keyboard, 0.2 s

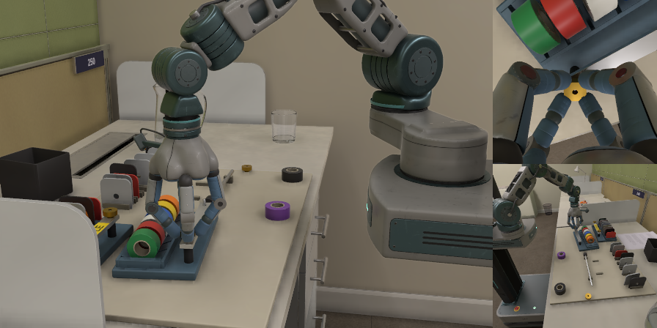R -103 391 938, 1 100 0, 99 -1 14, 20, tips 0 -19 157, 19 0 157, 0 20 157, -20 0 156. Base. Camera 480, 0 29 96, 100 1 0

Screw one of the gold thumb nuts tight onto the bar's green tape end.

> a1 f1 x15
